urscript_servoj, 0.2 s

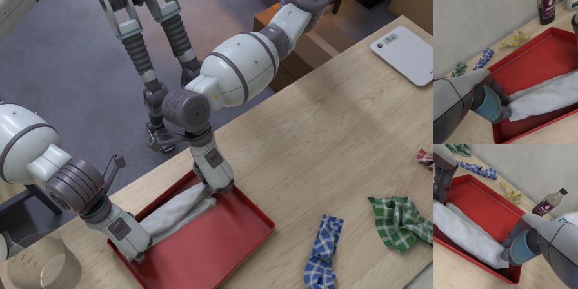R joints 87 71 -63 94 73 -58 15, 751 -485 889, -12 -1 -99, 98 16 -12, 0, tips 21 48 154, 31 64 155, 6 59 153. L joints 105 0 -87 82 47 -92 91, 733 -256 889, -12 -1 -99, -98 -18 12, 0, tips 20 -44 154, 31 -61 155, 6 -61 154. Torso joints 429. Base. Camera 1067 -472 1790, -41 29 -87, 58 81 0
servoj([1.5156, 1.2325, -1.1077, 1.6469, 1.2769, -1.0154, 0.2605]) # right
rq_move(255) # right
set_thumb([0.021, 0.048, 0.154]) # right
set_index([0.031, 0.064, 0.155]) # right
set_middle([0.006, 0.059, 0.153]) # right
servoj([1.8352, 0.0053, -1.5231, 1.4288, 0.8217, -1.6045, 1.5829]) # left
rq_move(255) # left
set_thumb([0.020, -0.044, 0.154]) # left
set_index([0.031, -0.061, 0.155]) # left
set_middle([0.006, -0.061, 0.154]) # left
set_torso([0.429])
set_base([0.000, 0.000, 0.0000])

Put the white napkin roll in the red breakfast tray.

servoj([1.5186, 1.2227, -1.1099, 1.6377, 1.2699, -1.0285, 0.2634]) # right
set_thumb([0.025, 0.085, 0.137]) # right
set_index([0.028, 0.038, 0.143]) # right
set_middle([0.007, 0.052, 0.148]) # right
servoj([1.8295, 0.0072, -1.5188, 1.4168, 0.8273, -1.5902, 1.5676]) # left
set_thumb([0.026, -0.082, 0.138]) # left
set_index([0.028, -0.039, 0.144]) # left
set_middle([0.007, -0.052, 0.148]) # left
set_base([0.000, 0.000, 0.0002])
